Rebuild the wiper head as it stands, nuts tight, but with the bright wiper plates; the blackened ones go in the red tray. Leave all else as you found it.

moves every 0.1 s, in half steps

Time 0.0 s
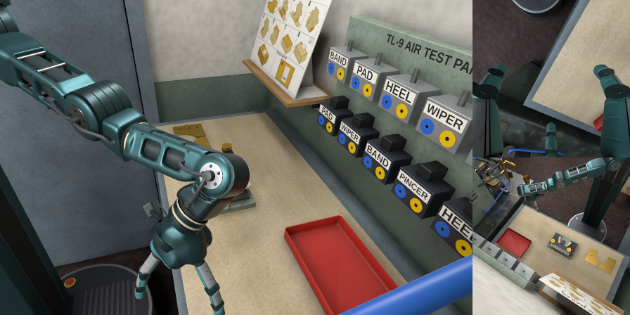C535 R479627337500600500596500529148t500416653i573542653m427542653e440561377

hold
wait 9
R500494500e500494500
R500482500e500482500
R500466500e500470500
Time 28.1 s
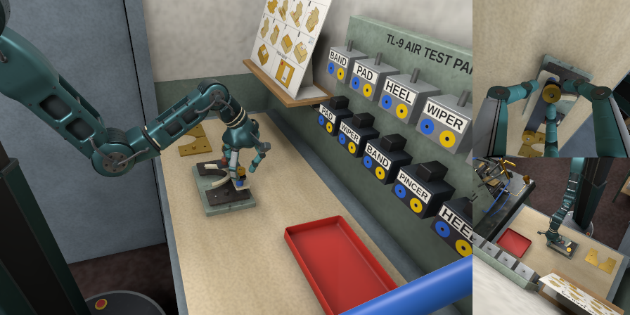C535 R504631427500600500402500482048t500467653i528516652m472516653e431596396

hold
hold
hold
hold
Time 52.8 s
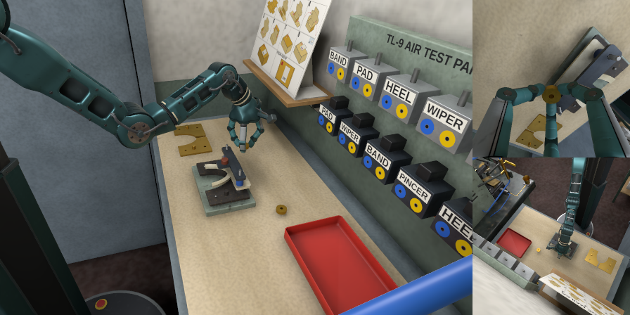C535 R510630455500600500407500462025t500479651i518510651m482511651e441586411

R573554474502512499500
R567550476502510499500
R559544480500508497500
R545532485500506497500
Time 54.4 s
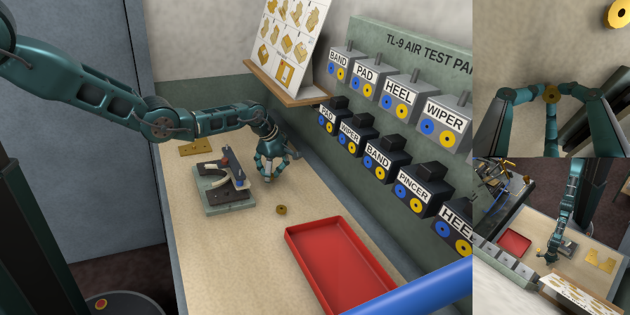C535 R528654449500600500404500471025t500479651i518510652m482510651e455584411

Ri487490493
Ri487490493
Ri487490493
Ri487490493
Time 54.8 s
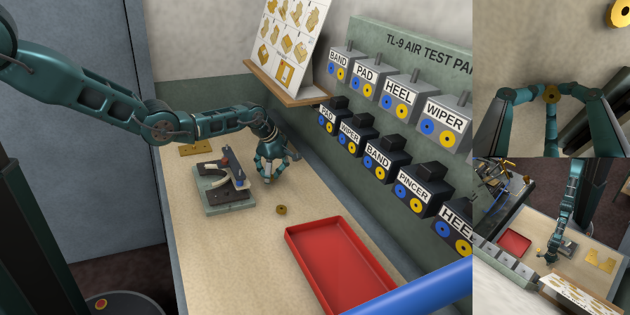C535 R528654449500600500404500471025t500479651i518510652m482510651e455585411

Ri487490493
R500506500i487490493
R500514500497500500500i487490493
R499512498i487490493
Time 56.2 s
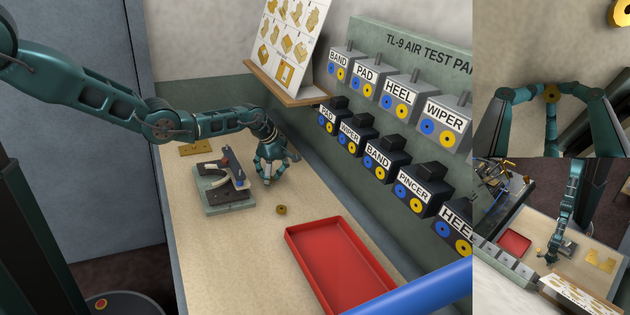C535 R528655449500600499404500471030t500477651i520512652m480512651e455585412

R496452498t500490500i509505500m492505500
R489436496t500485501i513508500m487508501
R475426495500502500500t500487501i512507500
R455426491
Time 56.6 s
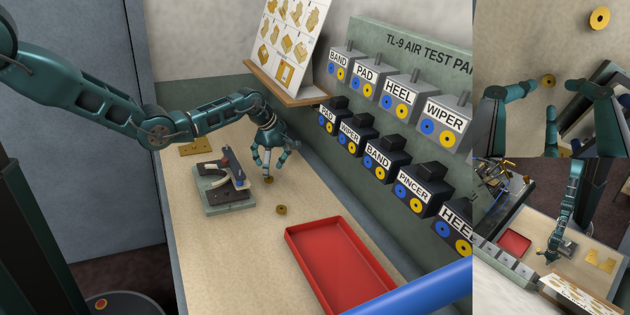C535 R526642448501600500404501472057t500463652i532518652m469518652e451589410

R437434489
R423444485500502503500
R419452483500504503500m499501500
R423458485498504501500
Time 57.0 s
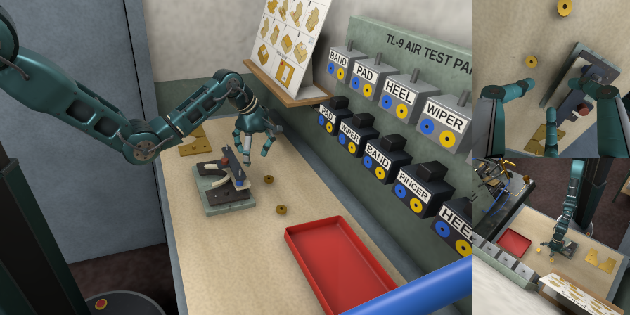C535 R510629445501600500404501474063t500460652i535520652m466520652e442598408

R433466487498504501500
R447474491
R464486495
R478500496
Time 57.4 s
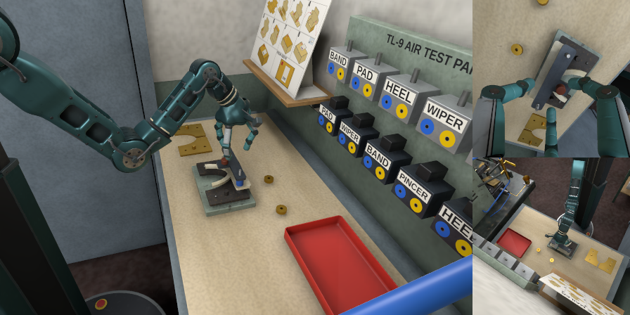C535 R498623443501600500403501475063t500460652i535520652m465520652e436602406

R487506498
hold
R500502500
hold
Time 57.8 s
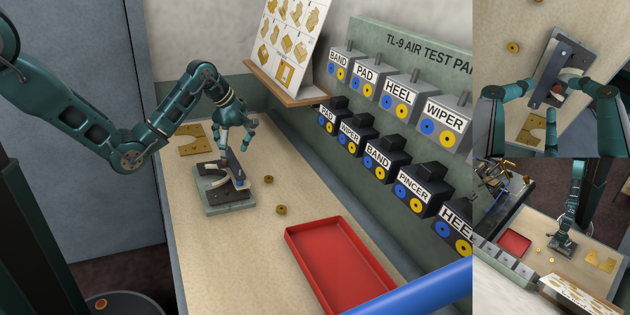C535 R497624442500600500403500475063t500460652i535520652m465520652e435602406

hold
R500502500
R500514500
R500530500
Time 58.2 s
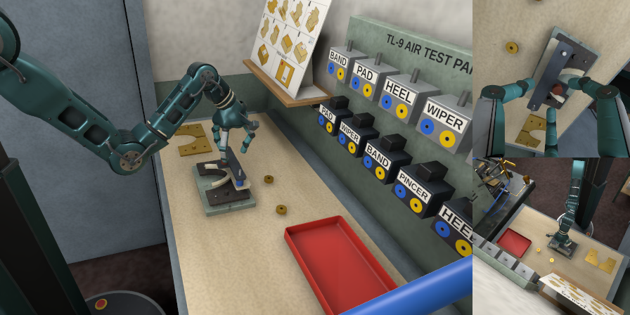C535 R497626442500600499403500475063t500460652i535520652m465520652e434603406

R500542500
R500546500
R500538500
R500528500
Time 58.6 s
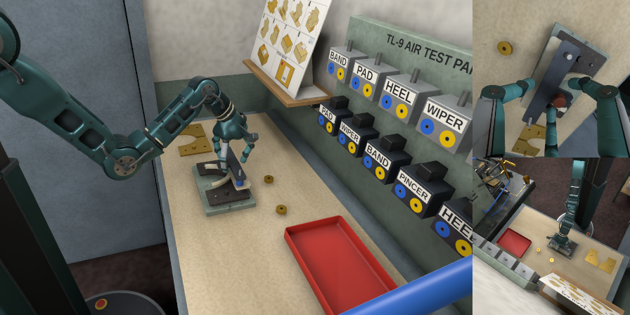C535 R497635442500600499403500475063t500460652i535520652m465520652e431605403

R500514500
hold
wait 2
Rt500505500i496498500m504498500
Rt500511500i491495500m509495500
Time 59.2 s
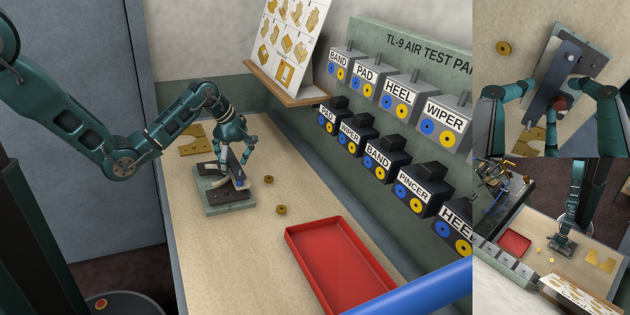C535 R497636442500600499403500475062t500461652i534520652m466520652e431605403

Rt500512500i490494500m510494500
Rt500505500i490494500m509495500
Rt500502499i498499499m502499499
Rt500511496i490494495m511494495
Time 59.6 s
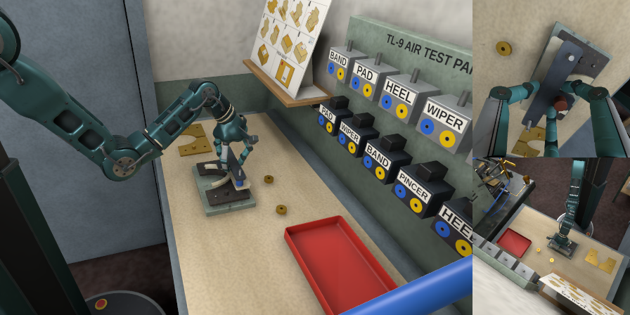C535 R497636442500600500403500475042t500469653i524514652m475515652e431605403

Rt500521491i480488488m522487487
Rt500526487i474485484m529484482
R499490498i477487487m527484484
R499472498t500527487i476486486m528483484
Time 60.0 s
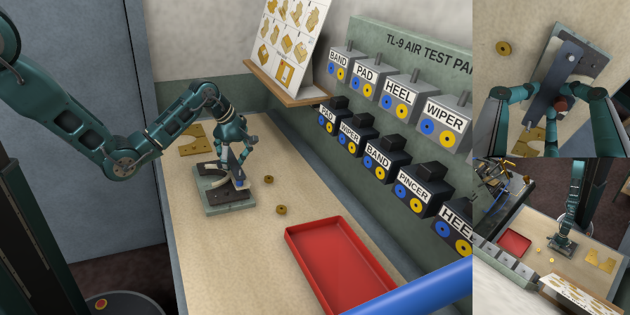C535 R497636442500600499403500475035t500471652i520512649m477513650e431605403

R499458498
R499452498
R500452500
R502452499500502500500
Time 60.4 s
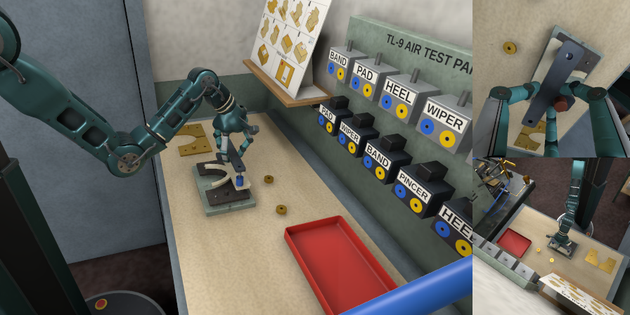C535 R497627442500600499403500475035t500472652i520512649m477513651e434603405

R510462496
R525480492500502500500
R541500486500504500500
R552518481500506500500
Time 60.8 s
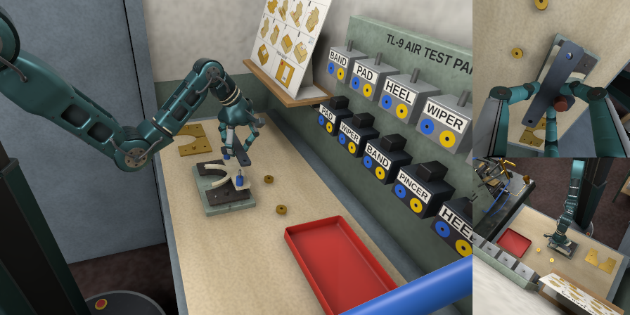C535 R502623441500600499403500477035t500472652i520512649m477513651e438600406

R564532476500506500500
R577542473500506500500
R581544471502506499500
R576542471500506497500t500527487m528483483
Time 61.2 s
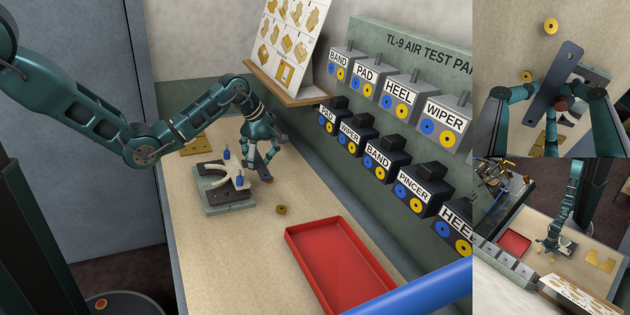C535 R518632435499600499402499482035t500472652i520512649m477513651e446596404

R564538476500506497500m528482483
R551536482500504497500m528482483
R535540488500504497500m528482483
R520548493m527482483
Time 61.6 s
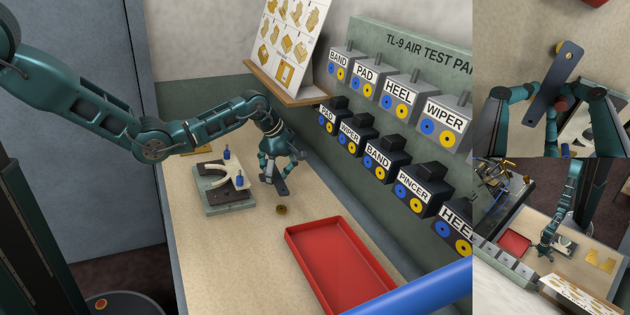C535 R530641431500600499401500485035t500472652i520512649m477513651e452592403

R510550496m527482483
R503546500500500500500m527482483
R500538500m527482483
R498526501m527482483
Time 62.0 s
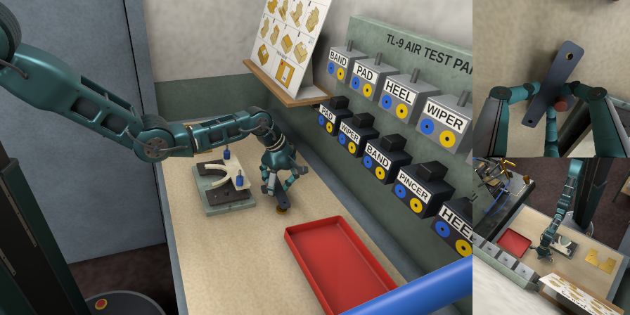C535 R531652431499600499401499486035t500472652i520512649m477513650e453591403

R497514500m527482483
Rm527482483
Ri477486486m527482483
R500498500i477485486m527482483
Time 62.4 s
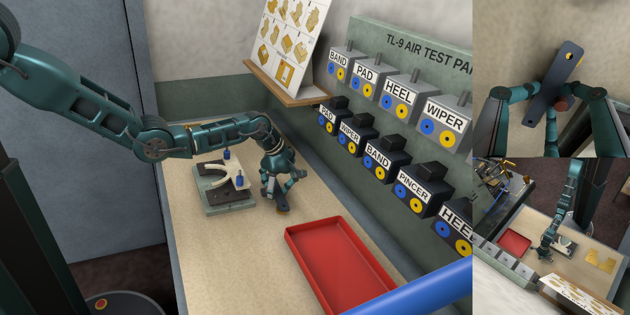C535 R531654431500600499401500486035t500472652i520512649m477513650e453591403

Ri477485486m527482483
Ri477485486m527482483
Rt500526488i478486487m526482484
Rt500513495i489493495m513491494
Rt500499500i499500500m501500500
R499496498i501500500m499500500
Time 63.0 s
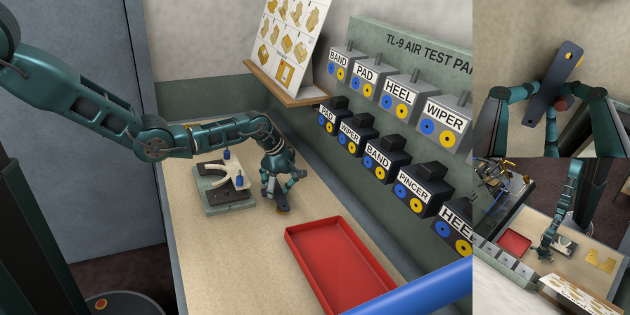C535 R531654431500600499401500486038t500469652i521512650m476514651e453591403

Rt500499500i501501500m499501500
R500486500t500499500i501501500m499501500
R500468500t500499500i501501500
R500456500t500499499m499500499
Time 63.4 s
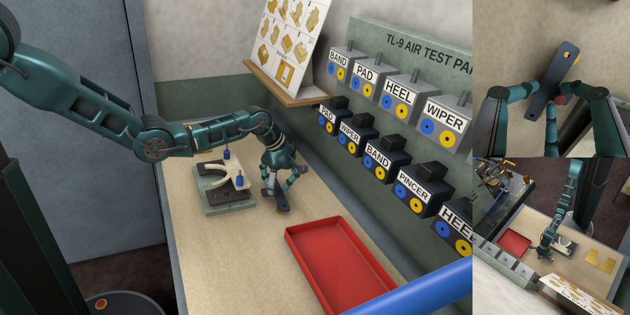C535 R531649431500600499401500486041t500468652i523513650m474515651e453591403

R497454500t500499500i503502501m498501500
R492456499500504500500t500499500i505503501m497502501
R485462498500508500500t500499501i505503502
R476468497500514500500i504502501m498501501
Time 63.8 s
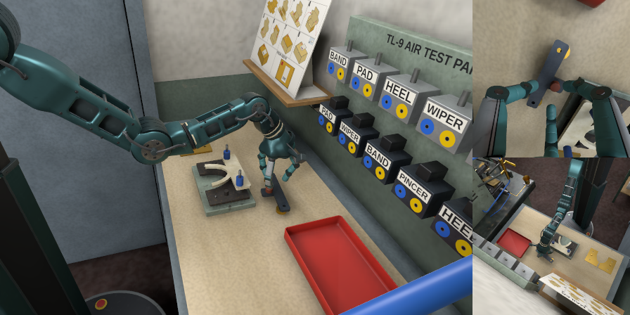C535 R529640430501600499400500490048t500467652i527516652m472516652e451592403

R470470497500518500500t500499500
R459466493498524501500t500499500m499501500
R449458494498530501500i501501500
R441456493501534502500
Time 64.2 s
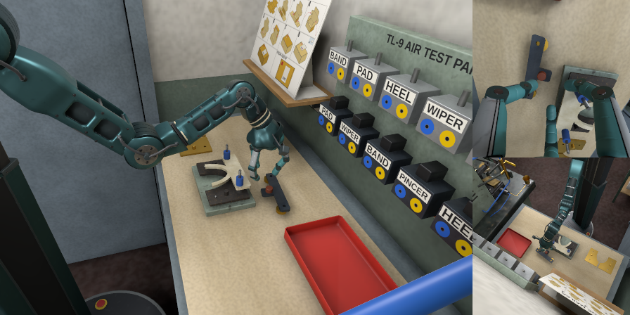C535 R519632429501600499400501510051t500466652i529517652m471517652e446596403

R440454492501536502500
R442456492498534501500
R449460494498530501500
R459468496500524503500
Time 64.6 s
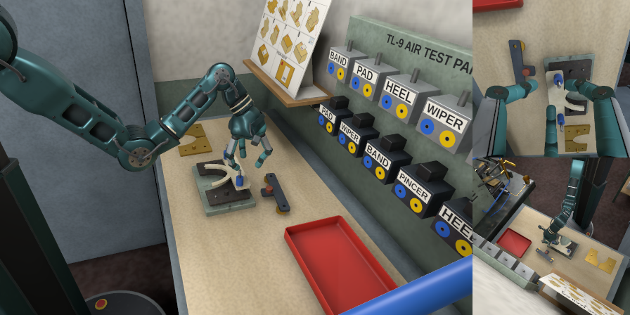C535 R507623427501600500406501534051t500466652i529517652m471517652e442599405

R472478498500518503500
R483488499498510501500
hold
R500498500
